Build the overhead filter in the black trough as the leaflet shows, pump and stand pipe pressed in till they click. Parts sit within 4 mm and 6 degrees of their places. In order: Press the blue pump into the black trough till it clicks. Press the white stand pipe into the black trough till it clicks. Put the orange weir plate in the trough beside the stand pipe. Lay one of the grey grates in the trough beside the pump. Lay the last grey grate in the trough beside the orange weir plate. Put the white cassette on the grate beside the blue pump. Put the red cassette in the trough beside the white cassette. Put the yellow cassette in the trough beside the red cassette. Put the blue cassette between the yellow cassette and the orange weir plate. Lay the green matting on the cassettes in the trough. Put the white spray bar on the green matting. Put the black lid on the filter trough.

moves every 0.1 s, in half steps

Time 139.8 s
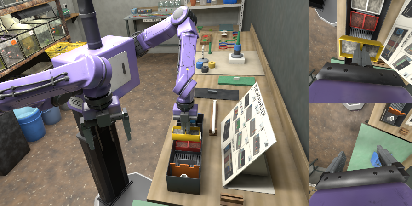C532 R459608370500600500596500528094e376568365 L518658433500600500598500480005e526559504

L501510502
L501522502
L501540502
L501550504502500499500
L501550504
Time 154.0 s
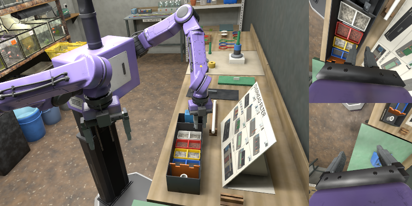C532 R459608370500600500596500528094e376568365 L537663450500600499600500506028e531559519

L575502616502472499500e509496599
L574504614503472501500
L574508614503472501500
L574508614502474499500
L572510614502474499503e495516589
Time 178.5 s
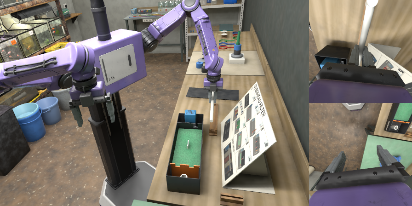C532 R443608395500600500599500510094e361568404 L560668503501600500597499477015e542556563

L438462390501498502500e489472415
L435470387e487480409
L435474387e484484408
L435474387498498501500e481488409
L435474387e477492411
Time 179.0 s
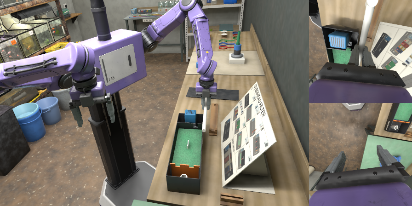C532 R443608395500600500599500510094e361568404 L546661479500600500598500478015e539551543

L435474387498498501500e473496412
L436476387498498501500e469500413
L436488387e468510410
L438506392498498501500e470522409
L450538414e478536414
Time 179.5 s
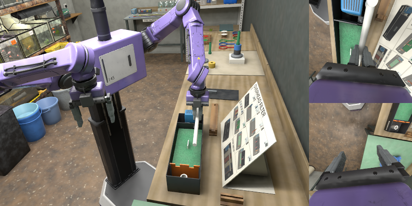C532 R443608395500600500599500510094e361568404 L533659455500600500598500479015e532552523

L466564440497498499500e487546428
L485568469
L495554487
L501532497
L501514502500500500500
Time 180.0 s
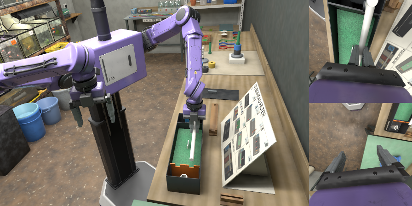C532 R443608395500600500599500510094e361568404 L529670449500600500598500480015e531559512

hold
hold
hold
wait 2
L498512501
L496528501498500501500
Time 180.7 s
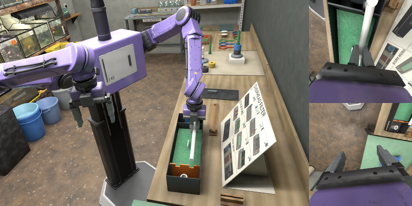C532 R443608395500600500599500510094e361568404 L529671449500600500598500480015e531560512

L496546501
L499556503
L500550500
L501540502
L500528500
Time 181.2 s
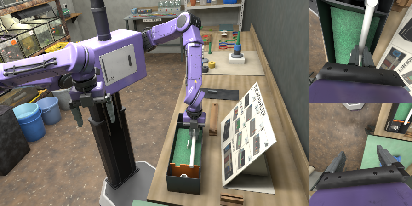C532 R443608395500600500599500510094e361568404 L529681449500600499598500480015e531566508

L500522500
L500512500
hold
hold
L500504500500500500514
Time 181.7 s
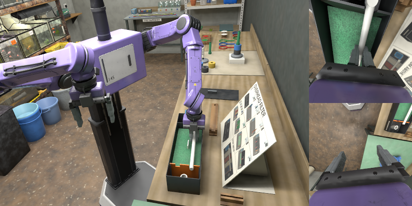C532 R443608395500600500599500510094e361568404 L529684449500600499598500480015e531567507

hold
hold
hold
L500496500
L501484502
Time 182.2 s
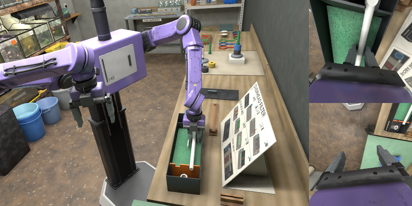C532 R443608395500600500599500510094e361568404 L529684449500600500598500480029e531568507

L501470502
L500452500
L499436504500498500500e502462529
L506420523500492500500
L516414552500484500503
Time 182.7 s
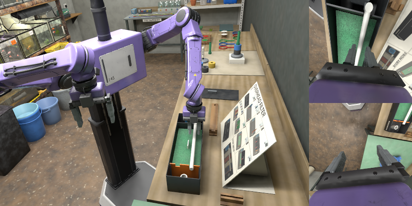C532 R443609395500600500599500510094e361569404 L530671451500600499598500482029e531561512

L526430586500474500500
L534456613501464502500
L537476629501458502500
L539486633501456502500e506454595
L539492635501456502500
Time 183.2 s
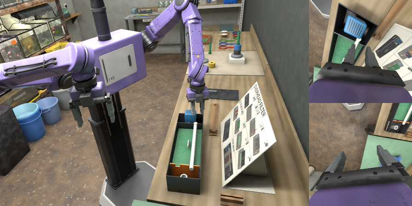C532 R443608395500600500599500510094e361569404 L537663476500600498600500510032e531546531

L539496635503458501504
L539498635503458501500
L539502635502456499505
L540506637502456499500e490480584
L540508637502456499507
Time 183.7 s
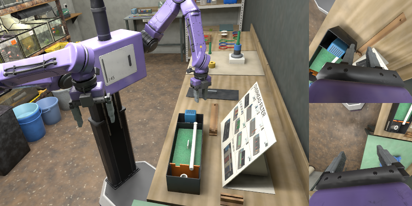C532 R443608395500600500599500510094e361568404 L546663504500600499591500541039e530540550

L540512637503456501500
L542516636503456501500
L541520634503458501500
L541522634502458499503
L539526635502458499500e491504541
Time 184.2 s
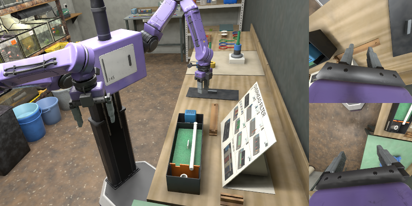C532 R443608395500600500599500510094e361568404 L554666533500600499574501567042e528539566

L539530635502456499500e495504523
L541532634502456499500e503508514
L540534632502458499500e510516518
L542536631504458499500e516524526
L540540630504460499500e521532529
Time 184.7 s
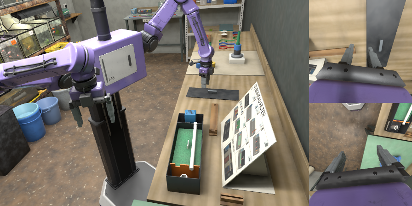C532 R443608395500600500599500510094e361568404 L562674561500600499549501587042e528542573

L538542625502460499500e523538528
L534540613502464499500e525540527
L526534584502474499500e520534520
L515526554502484499500e517524511
L507516525
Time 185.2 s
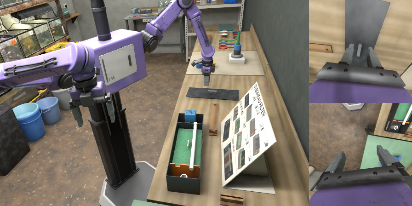C532 R443608395500600500599500510094e361568404 L568681581500600499530501595042e533550579

L501506510
hold
hold
hold
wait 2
L509506497
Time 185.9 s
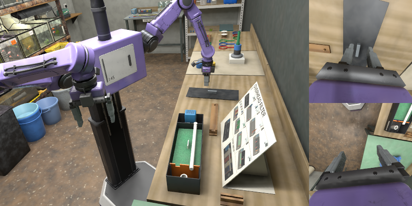C532 R443608395500600500599500510094e361568404 L568682581500600500529500596042e533550579

L518516491
L535532485500498500500
L544548480
L543558483
L529560487
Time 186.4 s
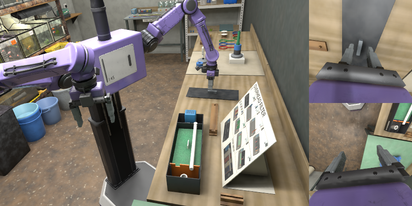C532 R443608395500600500599500510094e361568404 L575689578500600500529500596042e539558577

L515552495
L506540498
L502522499
hold
hold
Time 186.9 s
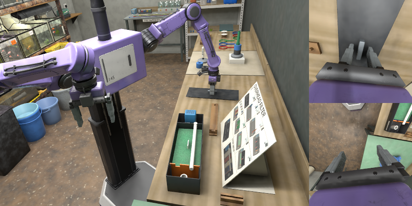C532 R443608395500600500599500510094e361568404 L577697578500600500529500596042e543565577

hold
L498500501500500500460
hold
hold
L500500500
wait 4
L500486500
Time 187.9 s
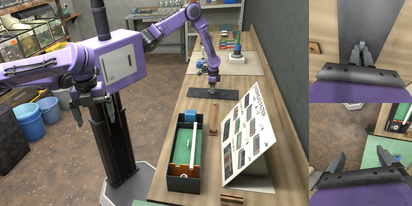C532 R443608395500600500599500510094e361568404 L577697578500600500529500596013e543565577

L499466498
L494434489500504500500
L484410474500508500500
L471400449500516500500
L457406426500522500500
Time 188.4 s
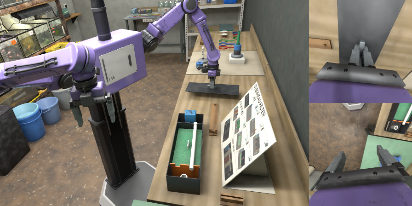C532 R443608395500600500599500510094e361568404 L575684574500600500533500595013e537553574

L448416408500528500500
L445424399500530500500
L444430395501532502500
L445436392501532502500
L445440388499534503500
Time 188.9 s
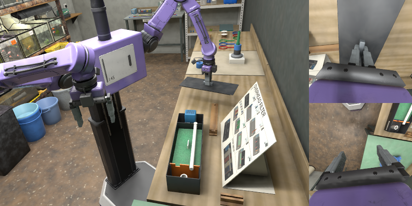C532 R443608395500600500599500510094e361568404 L564667553500600501552499585013e526537562

L448442385498534501500
L450446382498534501500
L453450379500536500500e457472462
L454456376500536500500e466480463
L457462373498538501500e474488463
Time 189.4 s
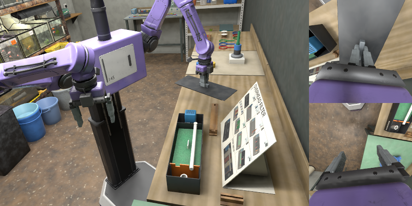C532 R443608395500600500599500510094e361568404 L553655527501600501573499569013e516529552

L459466372498536501500e483494457
L462470369499538503500e490500455
L465476366498538501500
L468482363498538501500
L470488362498538501500
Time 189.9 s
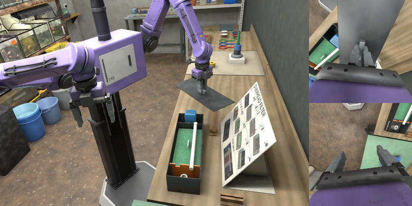C532 R443608395500600500599500510094e361568404 L546650500501600501589499546013e513529541

L474492361498538501500
L476500360498538501500
L480504361498538501500
L484512359498536501500
L487516360498536501500
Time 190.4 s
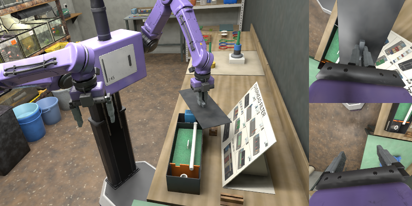C532 R443608395500600500599500510094e361568404 L541650470500600501598499520013e516536524

L491524361498536501500
L494528362496536501500
L496534363496536501500
L500538368496534501500
L502550380498532501500
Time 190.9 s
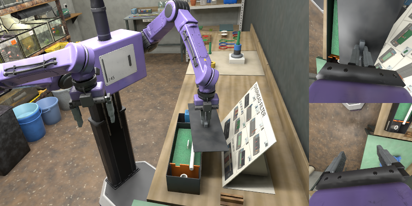C532 R443608395500600500599500510094e361568404 L540656441500600501600500493013e519553506

L503558399497526499500
L502556434497518499500
L502544463
L502526487
hold
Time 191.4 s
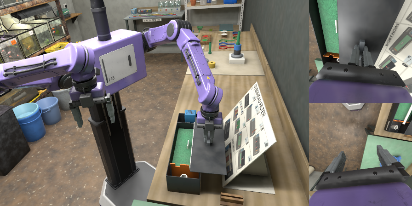C532 R443608395500600500599500510094e361568404 L541666427500600500598500480013e520569496

hold
hold
hold
hold
hold
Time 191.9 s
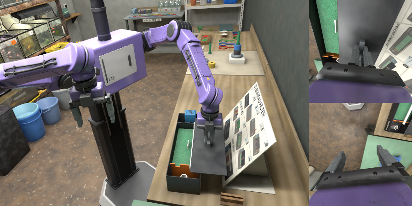C532 R443608395500600500599500510094e361568404 L541667427500600500598500480013e520569496

hold
L488500502
L476500504499500498500
L455500510499500496500
L441498513501500496500
L429500517500500494500
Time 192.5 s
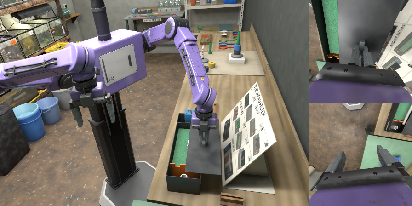C532 R443608395500600500599500510094e361568404 L535667428502600500598498480013e517565496

L428500517
L428504517499500496500e470470500
L435508515499500496500e480482498
L453520510e492498496
L474528505e502512493
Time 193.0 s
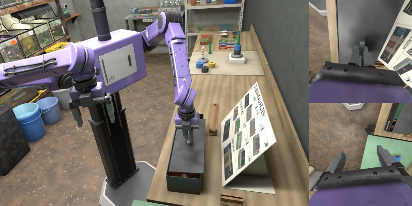C532 R443608395500600500599500510094e361568404 L520669431506600499598494480013e510559496

L491530503e511520494
L496522501500500500500e512516498
L494512502e508510499
L492504503
L492504503501500502500
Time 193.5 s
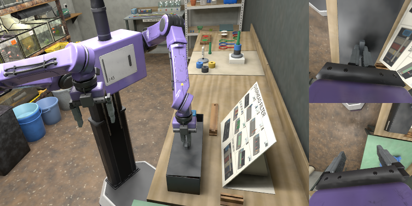C532 R443608395500600500599500510094e361568404 L518673432506600499598494480013e512562495

L496504501502500506500
L500508500503500508500
L500512500501500510500
L500510500
hold
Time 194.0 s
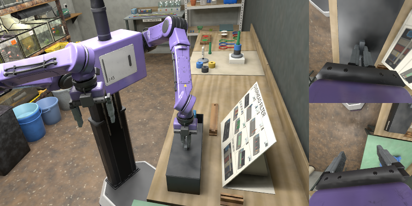C532 R443608395500600500599500510094e361568404 L518675432500600500598500480013e515565495

hold
hold
hold
L501504502500500500517
hold
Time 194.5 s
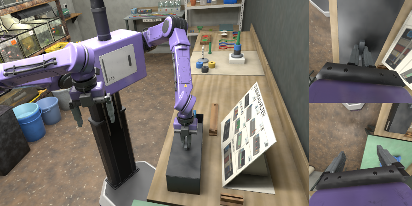C532 R443608395500600500599500510094e361568404 L518675432500600500598500480029e515565495

hold
L500500500
L500498500
L498486501
L498472501
L500450500
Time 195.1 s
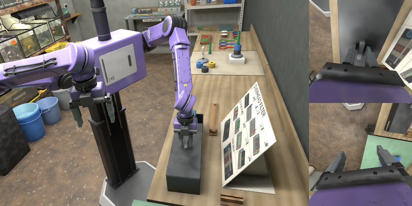C532 R443608395500600500599500510094e361568404 L518673432500600500598500480030e515564496

L496434501500500500516
L479412505
L455398512500500500517
L438392516
L430398518502500499507
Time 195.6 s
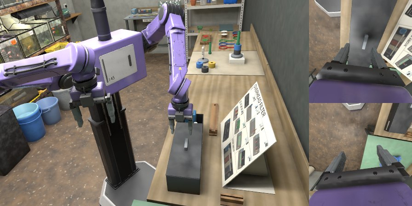C532 R443608395500600500599500510094e361568404 L512655433500600499598500480063e511551502

L440420515
L457444511
L479470505
L492488503501500502500
hold
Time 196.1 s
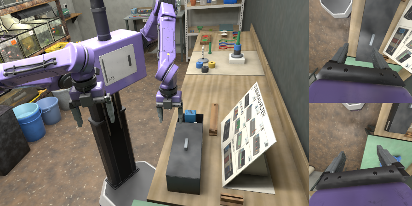C532 R443608395500600500599500510094e361568404 L503643435501600500598500480070e506543506

hold
hold
hold
hold
hold
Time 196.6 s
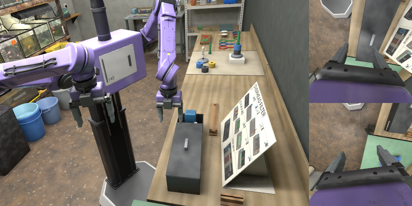C532 R443608395500600500599500510094e361568404 L503643435500600500598500480070e506543506

hold
hold
hold
hold
hold
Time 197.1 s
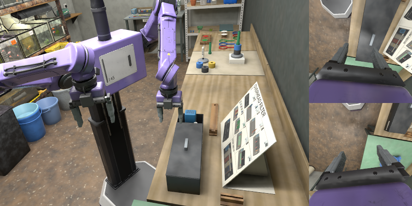C532 R443608395500600500599500510094e361568404 L503643435500600500598500480070e506543506

done
